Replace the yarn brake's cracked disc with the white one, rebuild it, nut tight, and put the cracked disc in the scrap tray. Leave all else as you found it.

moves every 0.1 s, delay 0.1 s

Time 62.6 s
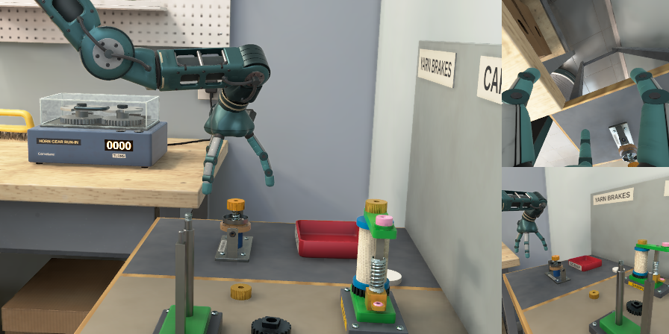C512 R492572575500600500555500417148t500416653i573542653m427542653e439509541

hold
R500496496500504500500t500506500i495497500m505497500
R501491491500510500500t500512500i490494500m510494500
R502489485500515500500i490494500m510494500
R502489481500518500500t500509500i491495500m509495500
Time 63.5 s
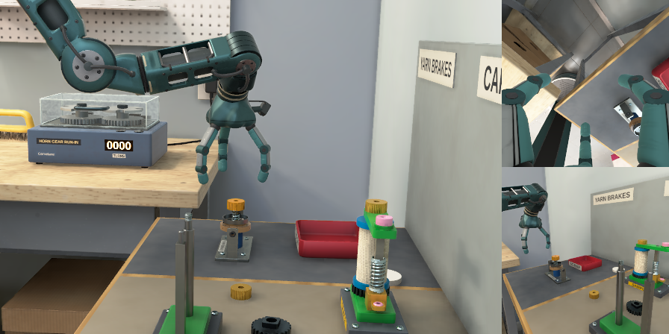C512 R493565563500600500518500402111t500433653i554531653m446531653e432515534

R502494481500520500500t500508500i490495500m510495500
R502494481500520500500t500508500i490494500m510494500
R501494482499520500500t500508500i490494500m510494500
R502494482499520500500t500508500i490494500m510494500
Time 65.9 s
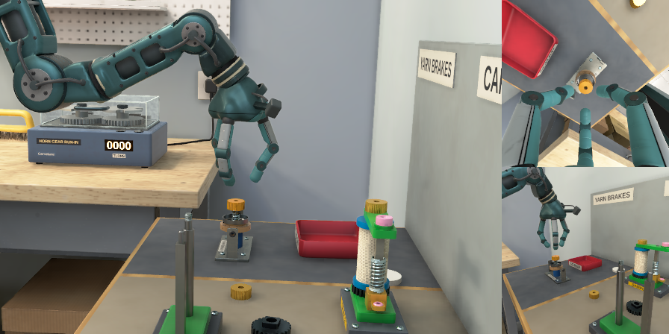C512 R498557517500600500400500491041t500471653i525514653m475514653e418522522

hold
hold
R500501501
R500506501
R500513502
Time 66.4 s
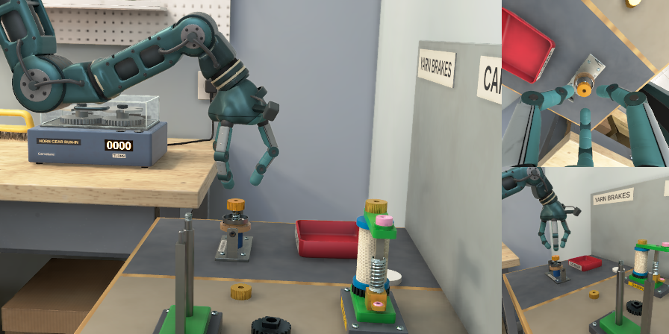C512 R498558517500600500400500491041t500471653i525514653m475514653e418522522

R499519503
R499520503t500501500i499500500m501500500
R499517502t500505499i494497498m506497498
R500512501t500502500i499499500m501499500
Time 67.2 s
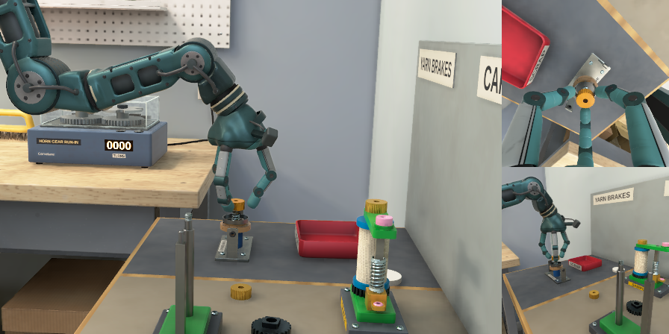C512 R498568518500600500400500491037t500473652i523513652m477513652e415523523

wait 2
R500500500
Rt500503500i498499500m502499500
Rt500505500i496498500m504498500
Rt500505500
Rt500505500i496497500m504497500
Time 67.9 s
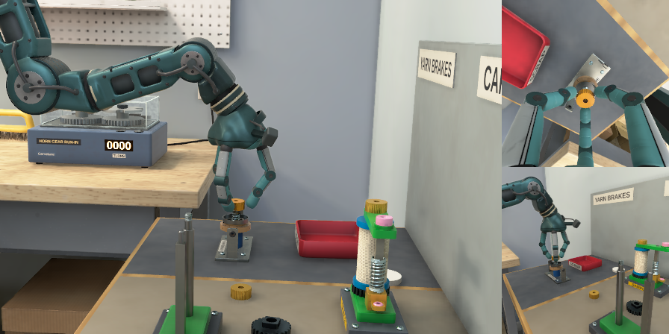C512 R498568518500600500400500491030t500477652i521512653m479512653e415523523

Rt500505500i496497500m504497500
Rt500501500i496497500m505497500
Rt500505498i494497497m506497497
Rt500514493i482490490m518490490
R500501500t500524487i472484481m528484481
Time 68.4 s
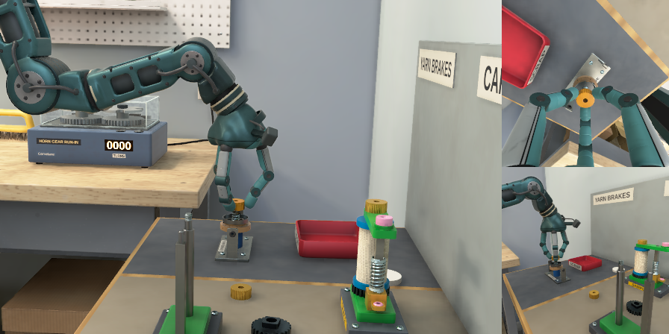C512 R498568518500600500400500491025t500479653i518510652m482510653e415523523

Rt500526485i470483478m530482478
R500500500500498500500t500525486
R500500500500491500500i471483479
R500499500500482500500t500524487
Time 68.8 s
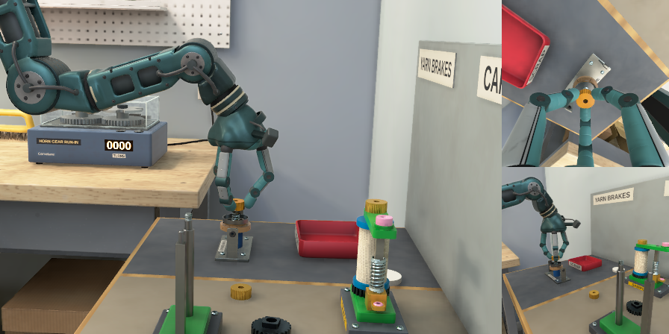C512 R498568518500600500401500487023t500481652i517510652m483510652e416523523

R499499500500468500500
R500500500500456500500
R500500500501449500500
R499499499501448500500
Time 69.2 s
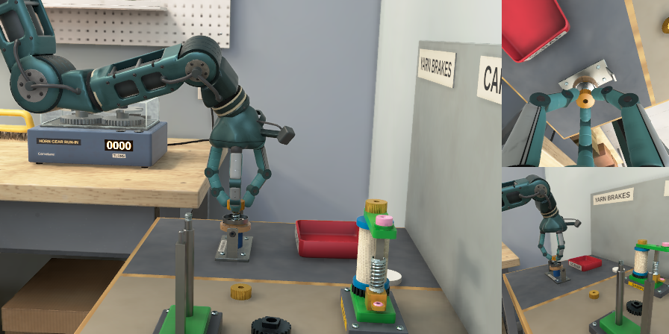C512 R498568518500600500423500436023t500481652i517510652m483510652e420521519

R500499499500448500500
R500500500500448500500
R500499500500448500500
R500499499500452500500
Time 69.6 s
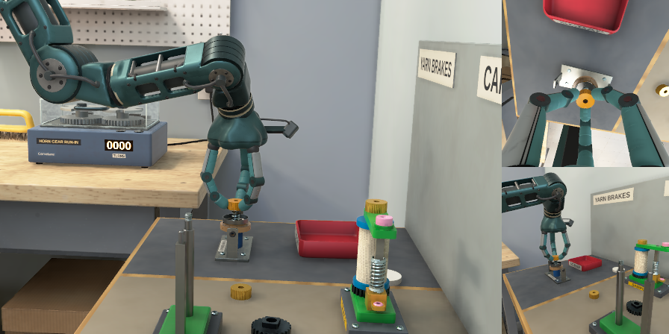C512 R498568518501600500486500401023t500481652i517510652m483510652e430515516

R500499500500468501500
hold
R500499500500498500500
hold
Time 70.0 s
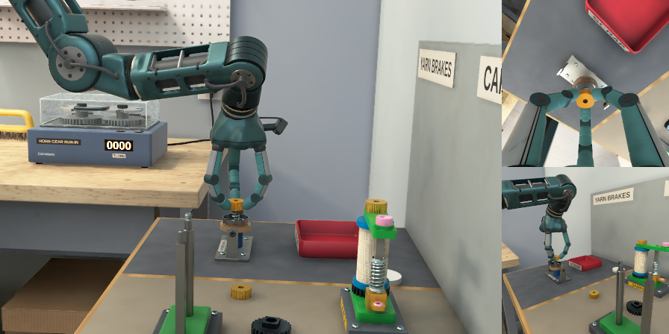C512 R498568518500600500514500401023t500481652i517510652m483510652e435512515

Rt500519491i477487486m523486486
Rt500507497i492495496m508495496
R500499499500499500500t500499500i501500500m499500500
Rt500499500
R500500500500498500500t500498500i501501500m499501500
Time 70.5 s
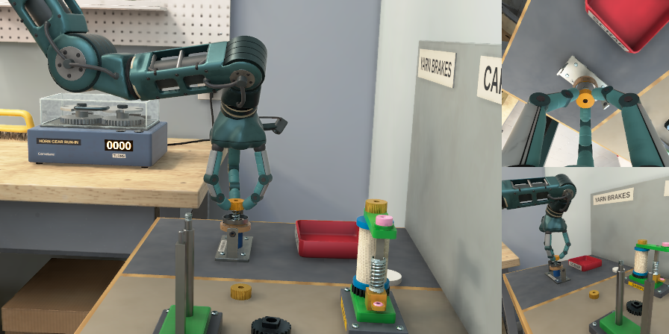C512 R498568518500600500515500401026t500479652i518511652m481511652e436512515

Ri501501500m499501500
R500500500500502500500t500495500i505503500m495503500
R500500500499518500500t500494500i505503500m495503500
R499501500499534500500t500495500
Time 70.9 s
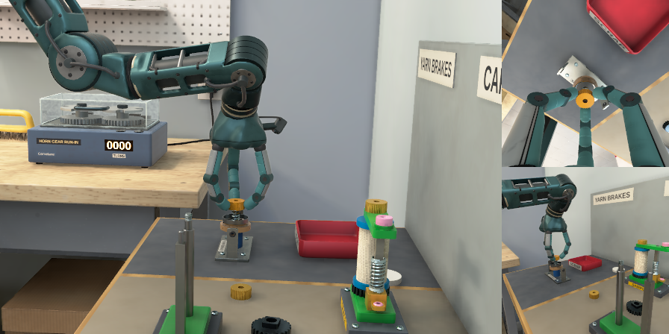C512 R498568518500600500513500401033t500475652i521512652m478512652e434513515

R499500500500544500500m498501500
R499500500500547500500
R500500500500547500500
R500500501500546499500
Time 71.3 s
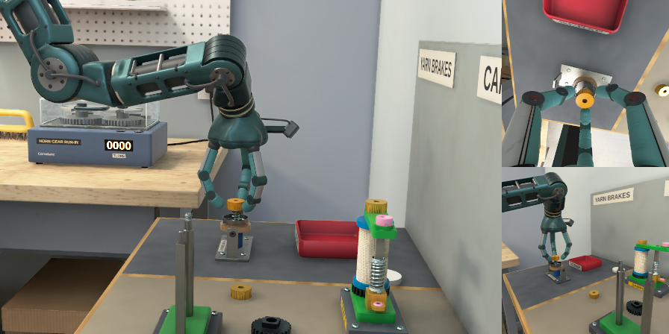C512 R497568518499600500453499412040t500472652i524514652m476514652e424519518

R500500501500546499500
R499500500500546500500t500502500i498499500m502499500
R499500500500546500500t500505500i496498500m504498500
R500500501500543500500
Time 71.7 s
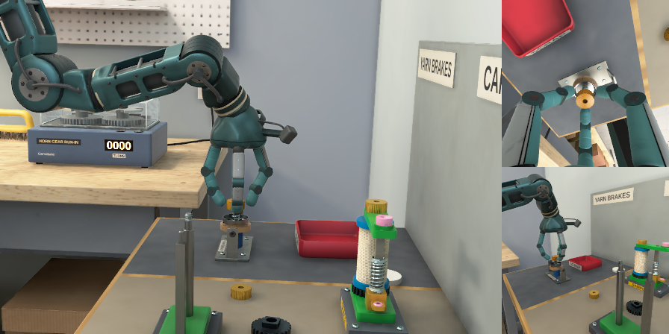C512 R498568518500600500409500459038t500473652i524514652m476514652e417522521

R500500501500527499500t500505500i496498500m504498500
Rt500505500i496498500m504498500
Rt500505500i496498500m504498500
R500501500500495501500t500500501i496498500m504497500
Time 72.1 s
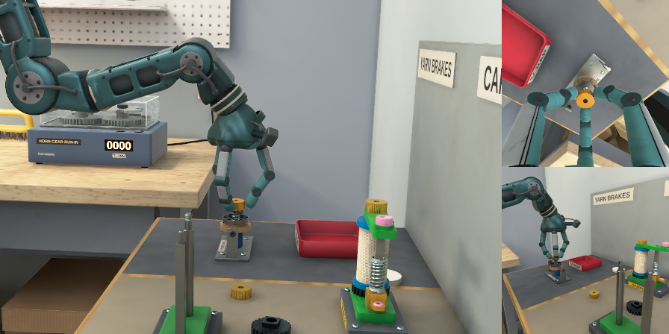C512 R498568518501600500401501490028t500478653i519511652m480511653e415523523

R499501500500477501500t500502499i498499499m503498499
R499501500500457501500t500507497i492495496m509495496
R500501500500446500500t500513494i486492492m514492492
R500500500500443500500t500515493i484491491m516491491
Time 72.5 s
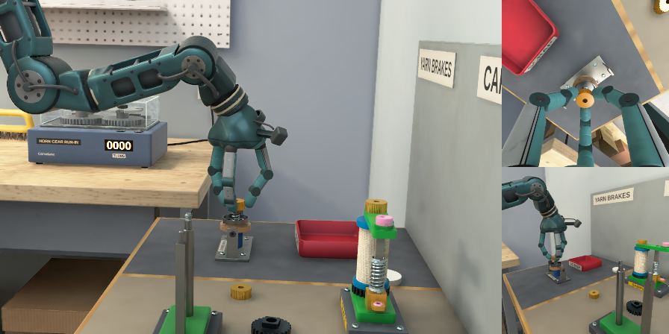C512 R497568518500600499412499452025t500479653i518510652m482510652e419521520

R500500500501443500500i485491492
R500500500501443500500t500510496i489493495m511493495
R500499499501444500500t500503499i496498499m504498499
R500499500500447500500t500499500i501500500m499500500
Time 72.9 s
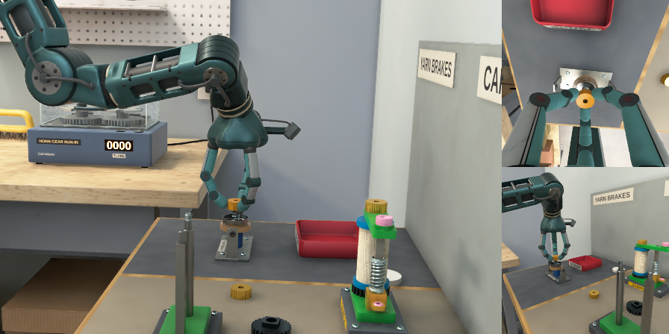C512 R497568518500600500474500403024t500480652i518510652m482510652e430516516

R500500500500465500500t500499500i501501500m499501500
R500500500500489500500t500498500i502501500m498501500
R500500500500520500500t500498500i502501500m498501500
R500500500500543500500t500497500i502501500m498501500
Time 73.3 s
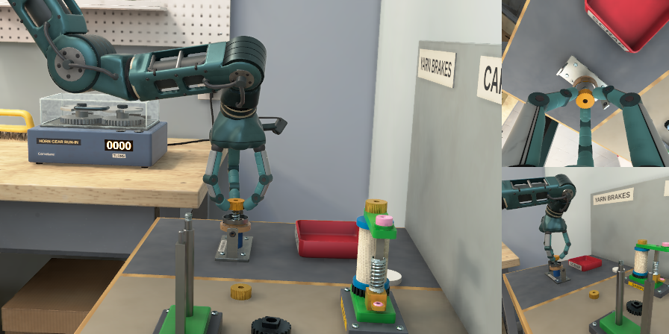C512 R498568518500600500510500401029t500477653i520511652m480511652e433514515

R499500500500555500500
R499499500500557500500m499501500
R500500501500558500500i501501500m499501500
R500500501500558500500t500503500i498499500m503499500
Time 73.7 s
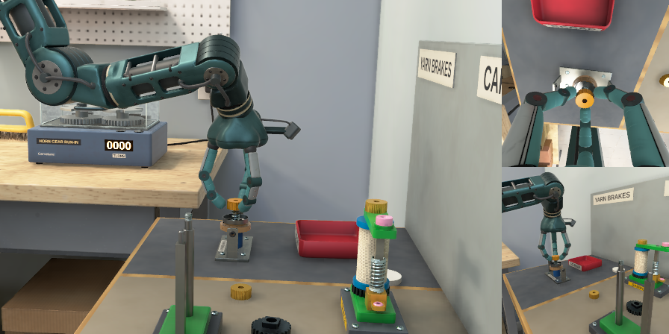C512 R497568518500600500439500421033t500475653i521512652m479512653e422520519

R500500500500557500500t500505500i496498500m504497500
R500500501500553499500t500505500
R500500501500534499500i496498500m502499500
R500500500500510499500t500502499i499500500
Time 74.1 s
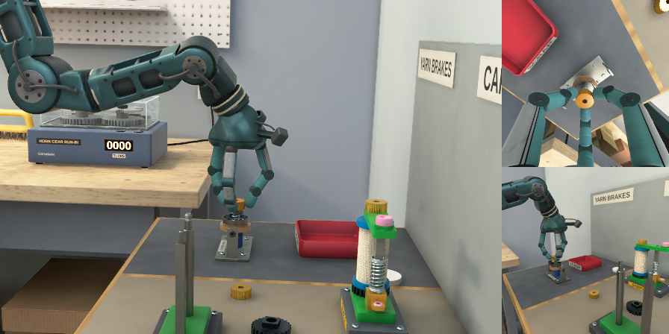C512 R498568518500600500401500485028t500478653i519511653m481511653e415523523

R500500500500480501500t500506498i493496497m508496497
R500500500499457501500t500511495i487493493m514492493
R500500500500445500500m513493494
R500500500501443500500t500511495i487492493m513492493
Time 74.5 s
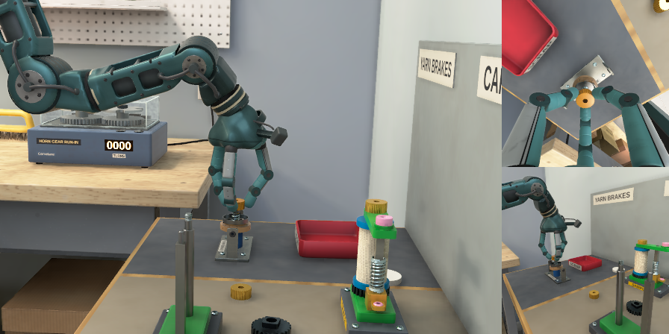C512 R497568518499600499412499453025t500479653i518510652m482510652e419521520

R500500500501443500500t500512494i486492492m515492492
R500500500500443500500t500509496i488493494m512493494
R500499500500443500500t500503499i496498499m504498499
R500499500500447500500t500499500i501500500m499500500
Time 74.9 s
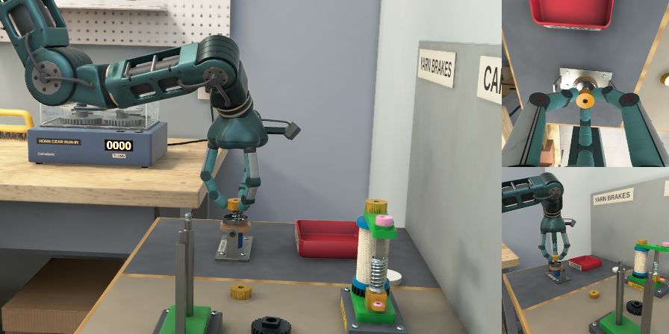C512 R497568518500600499473499404024t500479652i518510652m482510652e430516516

R500499500501465500500t500499500i501501500m499501500
R500500500501489500500t500498500i502501500m498501500
R500500499500519500500t500498500i502501500m498501500
R500500499499543500500t500497500i503502500m497502500
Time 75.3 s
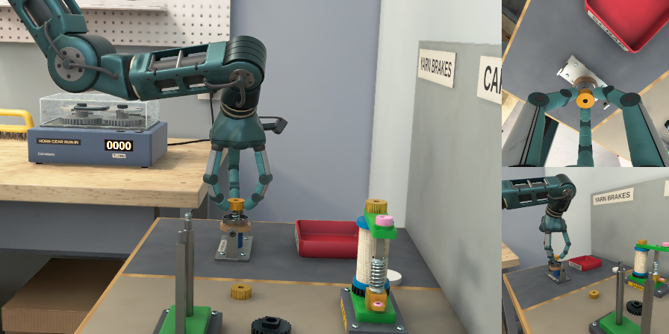C512 R498568518500600500510500401029t500477653i520511652m480511653e434513515

R499500500500555500500i502501500
R499500501500558500500
R500500501500558500500t500499500
R500500501500558500500t500503500i498499500m503498500
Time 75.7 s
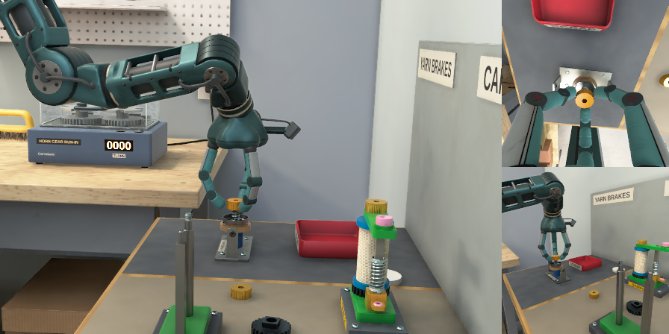C512 R497568518499600500439499421034t500475653i522513652m478513653e422520519

R500500501500557499500t500505500i496498500m505497500
R500500501500553499500t500505500
R500500501500534499500t500505500i496498500m505497500
R500500500500510500500t500501500i496497500m501500500
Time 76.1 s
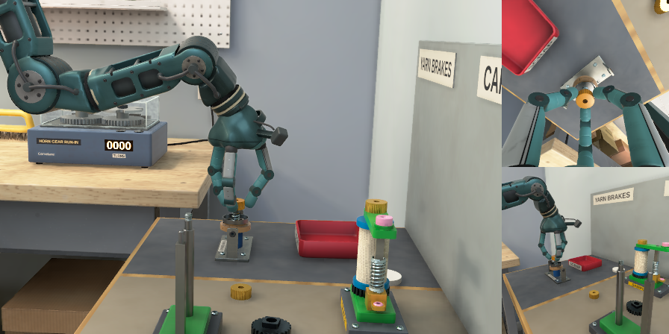C512 R498568518500600500401500485028t500478653i519511653m481511653e415523523

R499500500500480501500t500504498i496497498m505497497
R499500500500457501500t500508496i489494495m511493494
R500500500500445500500t500514494i484491491m517490491
R500500500500443500500t500514494i484491491m517490491
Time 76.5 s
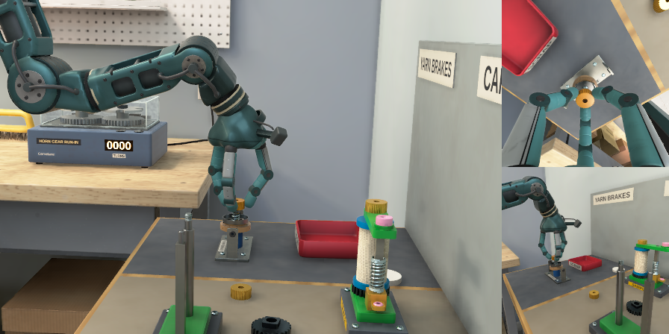C512 R497568518499600500412499453025t500479653i518510653m482510652e419521520

R500499500500443500500t500514494
R500499500501443500500t500510496i488493494m512493494
R500499499501443500500t500503498i496498498m504498498
R500499500501447500500t500499500i501500500m499500500
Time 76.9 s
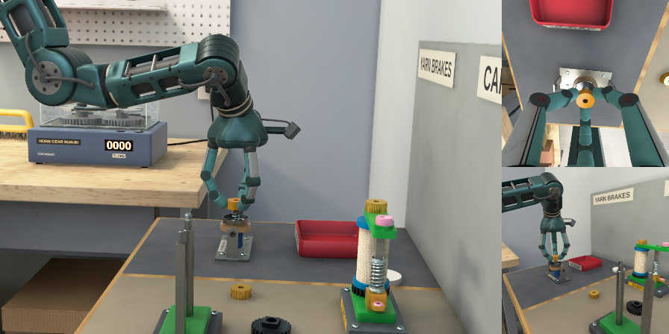C512 R497568518500600500473500404024t500479652i518510652m482510652e430516516

R500499500500465500500t500499500i501501500m499501500
Rt500498500i502501500m498501500
R500500500500498500500t500498500i502501500m498501500
Rt500496500i503502500m497502500
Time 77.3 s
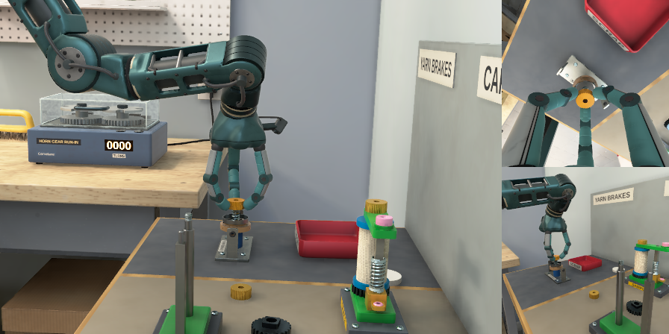C512 R497568518500600500514500401029t500477653i520511653m480511653e435512515

Rt500497500
R500500500500510500500
R500500500500531500500
R500500500500548500500
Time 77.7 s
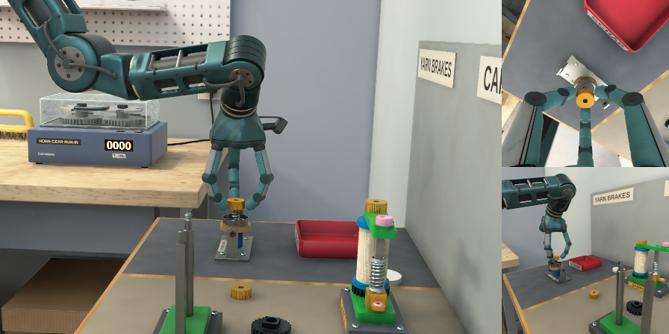C512 R498568518500600500504500400035t500474653i522513653m478513653e432514515

R499500500500556500500
R499500500500557500500
R499500501500558500500
R500500501499558500500t500505500i495497500m505497500
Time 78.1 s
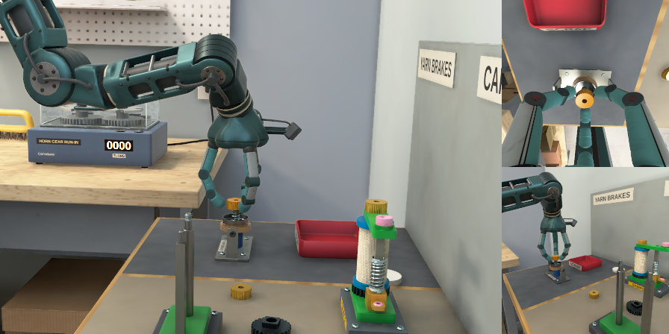C512 R497568518500600500433500426036t500474653i522513653m478513653e421521519

R500500501499558500500
R500500501500546499500t500505500
R500500501500525499500t500506500i495497500m505497500
R500500500500497500500t500503499i496498498m504498498
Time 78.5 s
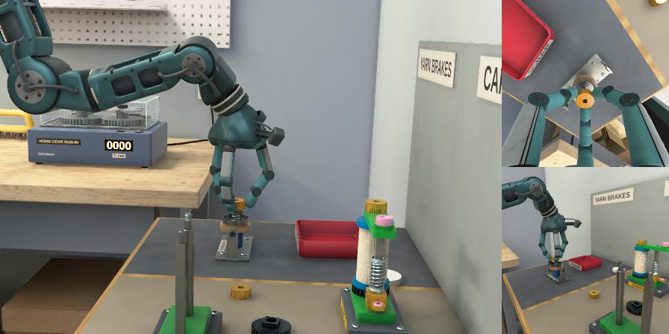C512 R497568518500600500401500488028t500478653i519511653m481511653e415523523

R500500500500469500500t500507497i490494495m510494495
R500501500500451500500t500512494i484491491m516491491
R500500500500444500500t500514493i483490490m517490490
R500499500500443500500
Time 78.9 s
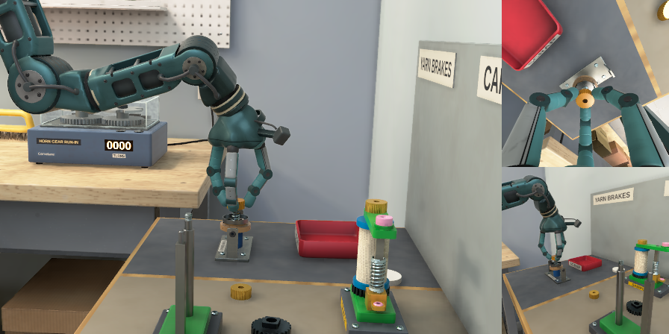C512 R497568518500600499416500446024t500479652i518510652m482510652e420521520

R500499500501443500500m516491491
R500499500501443500500t500507497i491495496m509495496
R500499500500443500500t500501500i499499500m501500500
R500499500500453500500t500499500i501500500m499500500
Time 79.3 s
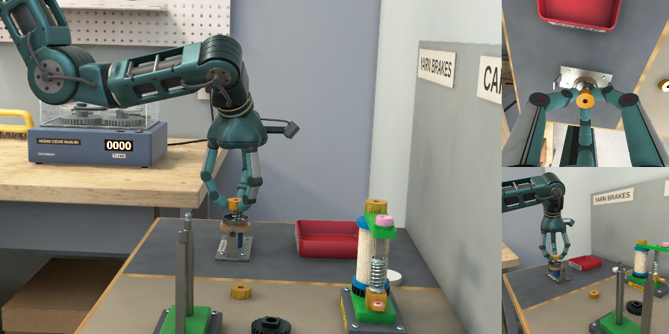C512 R497568518500600500481500402025t500479652i518510652m482510652e431515516

R500499500500474500500t500498500i501501500m499501500
R500500500500501501500t500498500i502501500m499501500
R500500500500530500500t500498500i502501500m498501500
R500500500500550500500t500497500i503502500m497502500
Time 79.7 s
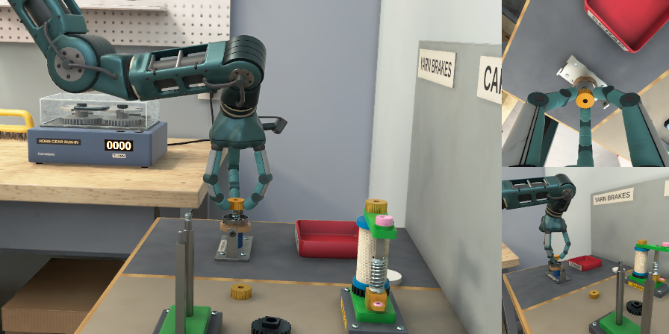C512 R498568518500600500505500400029t500477653i520511653m480511653e433514515

R499500500500557500500t500498500
R499499500500558500500
R499500501500557500500
R500500501500557499500t500506500i495497500m505497500
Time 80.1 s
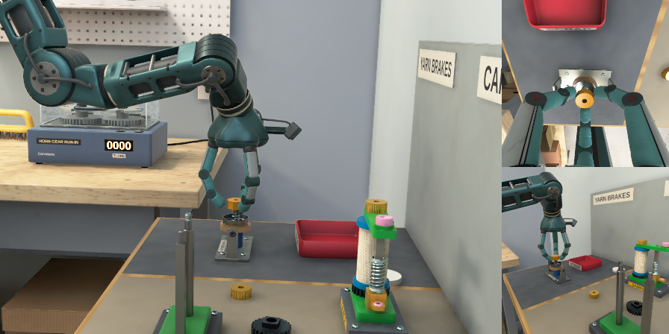C512 R497568518499600500432500426035t500474653i522513653m478513653e421521519

R500500501499557499500
R500500501500547499500
R500500500500526500500t500501500i495497500
R500500499500498500500t500505498i494496497m506497497
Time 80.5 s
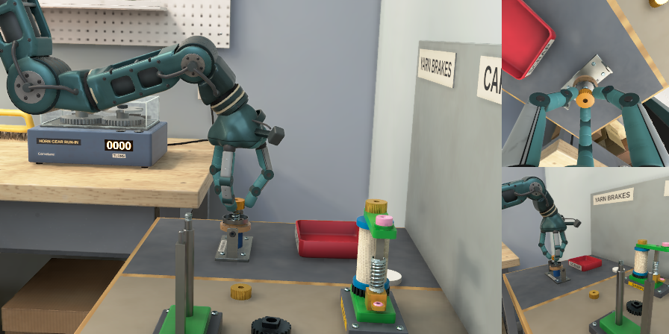C512 R497568518500600500401500488027t500478653i519511653m481511653e415523523

R500501500500469501500t500510495i488493493m512493493
R500501500500451500500t500513494i485491492m516491492
R500500500500444500500t500511495i487493493m513493494
R500499500500443500500t500512495i486492493m514492493
